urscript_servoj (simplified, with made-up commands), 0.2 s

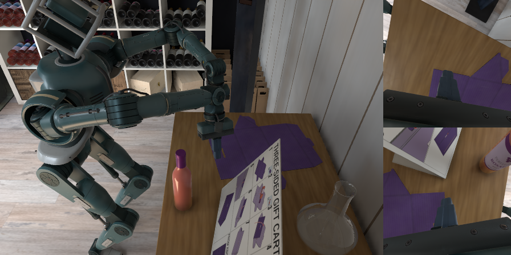R joints 115 15 -122 73 -76 84 -67, 569 -152 107, 13 -31 -94, -89 -46 3, 0. L joints 105 24 -106 79 -75 84 -20, 531 116 84, 0 1 -100, 95 31 0, 0. Torso joints 318. Base. Camera 608 -882 834, -13 76 -64, 99 16 -1
right: servoj([2.0046, 0.2545, -2.1364, 1.2744, -1.3322, 1.4595, -1.1701])
right: rq_move(255)
left: servoj([1.8322, 0.4169, -1.8542, 1.3760, -1.3066, 1.4594, -0.3465])
left: rq_move(255)
set_torso([0.318])
set_base([0.000, 0.000, 0.0000])

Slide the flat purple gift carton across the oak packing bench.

right: servoj([1.9299, 0.2103, -2.1716, 1.1185, -1.3611, 1.4496, -1.1442])
left: servoj([1.8154, 0.3929, -1.8569, 1.3331, -1.3079, 1.4600, -0.3638])
